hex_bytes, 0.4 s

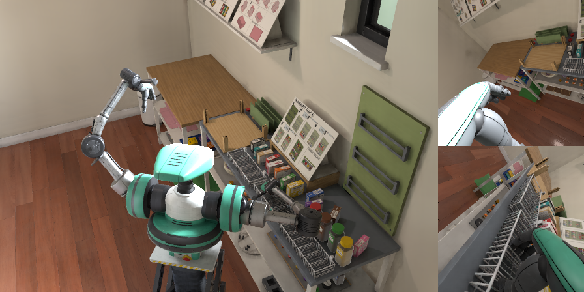R 212 1510 1549, 32 94 13, -38 0 92, 48, tips 15 16 124, 21 79 126, 4 79 125, -13 78 121, -28 76 109. L -369 966 1642, 0 100 0, -23 0 -97, 96, tips 15 12 123, 21 -106 124, 4 -106 125, -13 -107 122, -28 -104 102. Base. Camera 1543, -2 60 80, 100 4 0

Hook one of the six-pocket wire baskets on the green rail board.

7BB80674E800800800ABB8138957B97F678E7D97FF7BE7EC7FF7EA7FE7FF7F3800800800800800800800000800800800800800800800800800800800800800800800800800800
